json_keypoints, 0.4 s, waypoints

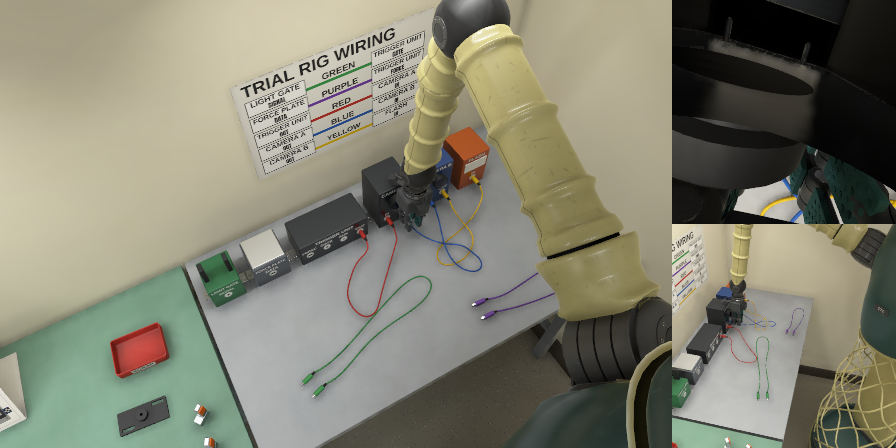R 473 -682 51, 5 -5 -100, -67 -74 0, 20. Base. Camera 300 115 1264, 25 -49 -83, -93 -35 -7
{"arm": {"points": [467.3, -676.0, 171.2, 486.5, -667.1, 51.4, 459.8, -696.6, 51.5]}, "base": [0.0, 0.0, 0.000]}

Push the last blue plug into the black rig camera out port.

{"arm": {"points": [459.6, -672.4, 186.4, 481.4, -660.4, 66.6, 449.3, -695.8, 66.7]}, "base": [0.1, 0.0, 0.000]}
